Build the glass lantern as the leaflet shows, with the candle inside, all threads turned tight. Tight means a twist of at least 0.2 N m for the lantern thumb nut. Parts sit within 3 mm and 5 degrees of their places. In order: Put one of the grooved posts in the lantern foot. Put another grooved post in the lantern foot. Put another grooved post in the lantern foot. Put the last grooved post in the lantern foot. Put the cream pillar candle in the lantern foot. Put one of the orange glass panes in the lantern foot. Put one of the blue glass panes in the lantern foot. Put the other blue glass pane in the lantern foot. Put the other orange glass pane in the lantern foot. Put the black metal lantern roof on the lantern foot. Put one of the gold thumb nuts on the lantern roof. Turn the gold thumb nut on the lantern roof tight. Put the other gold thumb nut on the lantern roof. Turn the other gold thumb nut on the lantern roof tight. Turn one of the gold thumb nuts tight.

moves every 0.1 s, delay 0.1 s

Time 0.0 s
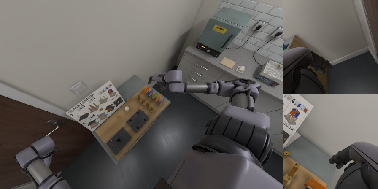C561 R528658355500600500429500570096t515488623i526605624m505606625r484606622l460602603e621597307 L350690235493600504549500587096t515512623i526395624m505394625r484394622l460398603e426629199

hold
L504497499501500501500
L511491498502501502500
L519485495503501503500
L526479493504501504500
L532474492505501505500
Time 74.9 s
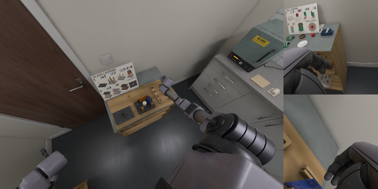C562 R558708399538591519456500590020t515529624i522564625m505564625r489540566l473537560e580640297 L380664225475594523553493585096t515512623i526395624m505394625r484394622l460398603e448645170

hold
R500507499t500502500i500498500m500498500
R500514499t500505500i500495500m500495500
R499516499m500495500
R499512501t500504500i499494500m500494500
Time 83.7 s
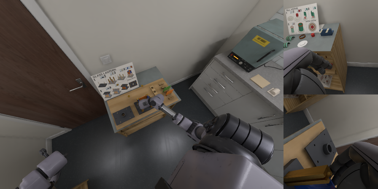C562 R498708334473587540414496450019t515530624i522564625m505564625r489540566l473538559e582649270 L380664225475594523553493585096t515512623i526395624m505394625r484394622l460398603e448645170

R508461505500505500500
R519462511499511500500
R533471518497519499500
R543484525496526499500
R547497528496529499500
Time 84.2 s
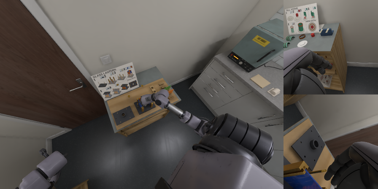C562 R509691340483589542405496469019t515530624i522564625m505564625r489540566l473538559e599641274 L380664225475594523553493585096t515512623i526395624m505394625r484394622l460398603e448645170

R549506528497531499500
R550510529497531499500
R550511529497531500500
R550511530497531500500
R551511530497531500500
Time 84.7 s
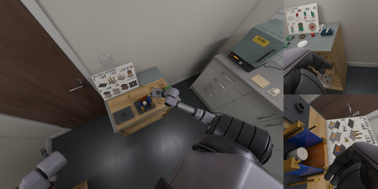C562 R535694356507592538403497525019t515530624i522564625m505564625r489540566l473538559e613631278 L380664225475594523553493585096t515512623i526395624m505394625r484394622l460398603e447645170

R550511530497530500500
R551511530497531501500
R551511530497531501500
R551511530497530501500
R548510529497529501500
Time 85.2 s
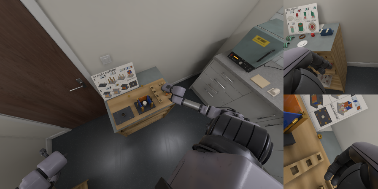C562 R562700371522595523431498572019t515530624i522564625m505564625r489540566l473538559e617624285 L380664225475594523553493585096t515512623i526395624m505394625r484394622l460398603e448645170

R540514523498524500500
R525520515499515500500
R513520507500508500500
hold
R502503500500501499500
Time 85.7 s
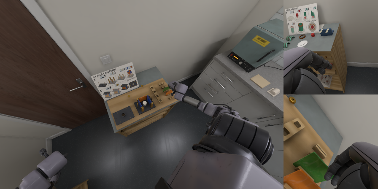C562 R576707379526596513456500590019t515530624i522564625m505564625r489540566l473538559e612628287 L380664225475594523553493585096t515512623i526395624m505394625r484394622l460398603e448645170

hold
hold
R500507500t500503500i500496500m500497500
R500513500t500504500i500495500m500495500
R499515500500499500500t500504500i499494500m500495500
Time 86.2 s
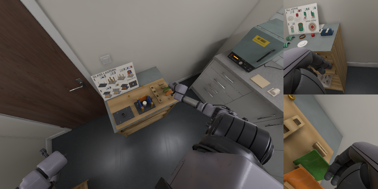C562 R577710379526596513456500590017t515531624i522563626m505563625r489540566l473538559e610630286 L380664225475594523553493585096t515512623i526395624m505394625r484394622l460398603e448645170

R500513500t500504500i499494500m500495500
R500507500t500504500i499494500m500495500
Rt500504500i499494500m500495500
R500500500t500504500i499494500m500495500
Rt500504500m500495500
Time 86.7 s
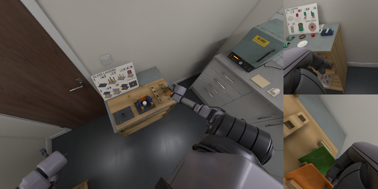C562 R577714379526596513455500589002t515537624i521554626m505555625r489540566l473538559e607633285 L380664225475594523553493585096t515512623i526395624m505394625r484394622l460398603e448645170

Rt500501500i500497499m500499500
Rt501510496i500494497m500496497r500500499l500500499
R500499500t502519492i499491495m500493495r500500497l500500497
R500496500t503526489i499490495m500491494
R501488500m500492496r500500497
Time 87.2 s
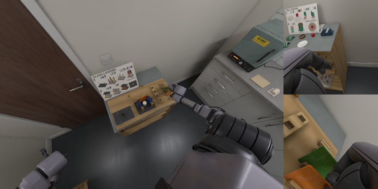C562 R576714379526596513455500590000t515538624i521551626m505551624r489540564l473538557e608632286 L380664225475594523553493585096t515512623i526395624m505394625r484394622l460398603e448645170

R501479500i499487494m500491495r500500497l500500498
R499464500m500490495l500500498
R495455497i499486494r500500497l500500498
R481458487500499500500r500501497l500501498
R465467475
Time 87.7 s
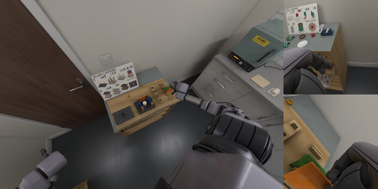C562 R575697378527595513455500589000t515540624i521552626m505552624r489540560l473538554e620618290 L380664225475594523553493585096t515512623i526395624m505394625r484394622l460398603e448645170

R454477467501499500500r500501497l500501498
R452485466501498500500
R449487465
R449487465500498500500r500501499l500501499
R450487466501498500500
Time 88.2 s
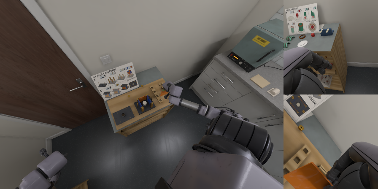C562 R551686361526595516453498588000t515539624i521552626m505552624r488542556l473539552e609634276 L380664225475594523553494585096t515512623i526395624m505394625r484394622l460398603e448645170

R450488465
R450488465500498499500
R450488465501498499500
R453489467
R459493471500499500500
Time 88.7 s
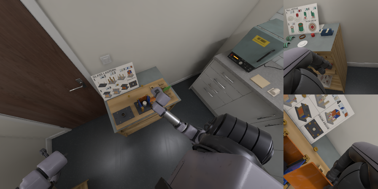C562 R525680342526595519450497587000t515539624i521552626m505552624r488543556l472540551e572652250 L380664225475594523553494585096t515512623i526395624m505394625r484394622l460398603e448645171

R474503481
R486513490500499500500
R495511496
R499504499
hold
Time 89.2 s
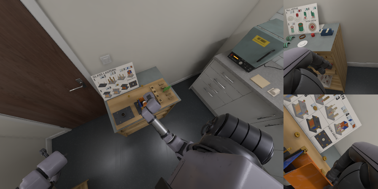C562 R514682335526595519449497586000t515540624i521552626m505552624r488543556l472540551e561652241 L380664225475594523553493585096t515512623i526395624m505394625r484394622l460398603e448645170

hold
R501505501500501502500
R502509502500503503500
hold
R500502500500501501500
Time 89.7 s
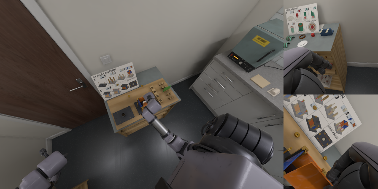C562 R515685335524595518451496587000t515540624i521552626m505552624r488543556l472540551e563652242 L380664225475594523553493585096t515512623i526395624m505394625r484394622l460398603e448645170

hold
hold
hold
R499499500499500500500
R499500500
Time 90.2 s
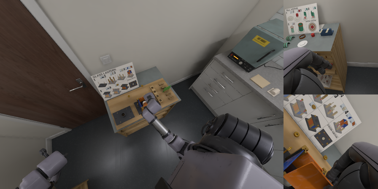C562 R515685335524595518451496587000t515539624i521552626m505552624r488543556l472540551e563652242 L380664225475594523553493585096t515512623i526395624m505394625r484394622l460398603e448645170

R499502501
R500504500t504523490m500491496l500501499
R500504500
R500504500
R500504500
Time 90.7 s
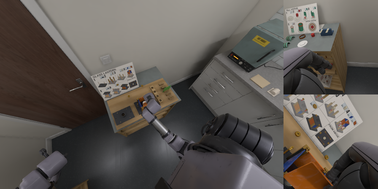C562 R515687335524595517451496587000t515539624i521552626m505552625r488543556l472541551e563652242 L380664225475594523553493585096t515512623i526395624m505394625r484394622l460398603e448645170

R500504500
R500504500
R500504500
hold
R500501500
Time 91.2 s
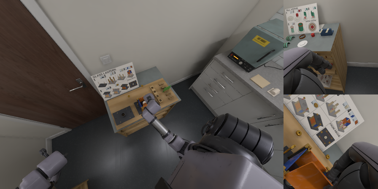C562 R515689335524596517451496587000t515539624i521552626m505552625r488543556l472541550e563652242 L380664225475594523553493585096t515512623i526395624m505394625r484394622l460398603e448645170

hold
hold
R500511500
R500522500
R500531500
R500533500
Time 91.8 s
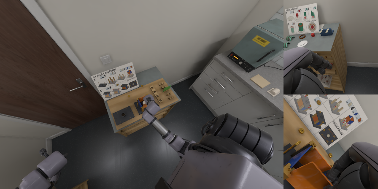C562 R515697335524595517451496587000t515539624i521552626m505552625r488543556l472541550e564652242 L380664225475594523553493585096t515512623i526395624m505394625r484394622l460398603e448645170

R500531500
R500527500
R500519500
R500512500
R500505500
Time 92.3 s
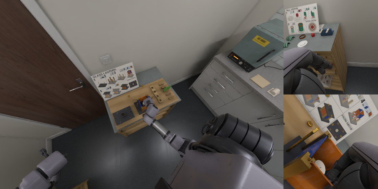C562 R515709335524595517451496587000t515539624i521552626m505552625r488543556l472541550e565652244 L380664225475594523553493585096t515512623i526395624m505394625r484394622l460398603e448645170

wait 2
Rt503518493i499489496m500493497
Rt501506498i500496499m500498499
Rt500499500i500501500m500501500
hold
Rm500501500
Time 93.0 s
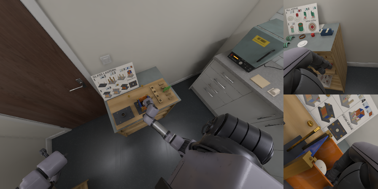C562 R515709336524595518451496587001t515537624i521553626m505553625r488543556l472541550e565652244 L380664225475594523553493585096t515512623i526395624m505394625r484394622l460398603e448645170

Rt500499500i500501500m500501500
Rt500497500i500503500m500503500
Rt500493500i501512501m500508500r500499503l500499502
R500500500t500490500i501512499m500511500r500498506l500499504
Rt500489500i501512499m500512500r500497507l500499504
Rt500488500i501510499m500512500r500499506l500499505
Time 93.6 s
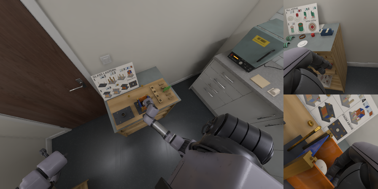C562 R515709335524596517451496587018t515530624i522564626m505562625r488541560l472540553e565652244 L380664225475594523553493585096t515512623i526395624m505394625r484394622l460398603e448645170

Rt500488500i501510500m500512500r500500504l500499504
Rt500488500i501511500m500512500r500500503l500499504
Rt500488500i501511500m500511500l500499503
Rt500491500i501509500m500509500
hold
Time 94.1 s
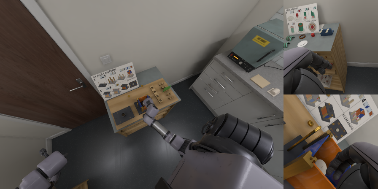C562 R515709335524596517451496587053t515512624i524580625m505580625r489540566l473538559e565652244 L380664225475594523553493585096t515512623i526395624m505394625r484394622l460398603e448645170

Rt500499500
Ri500501500
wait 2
R500499500
R500491500
R500481500500499500500
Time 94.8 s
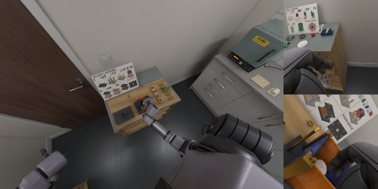C562 R515708335524596517451496587059t515510624i524584625m505584625r489540566l473538560e565652244 L380664225475594523553493585096t515512623i526395624m505394625r484394622l460398603e448645170

R498470499500498500500
R494464496499495500500
R481475486499482500500
R467490478499469499500
R458503477499462499500
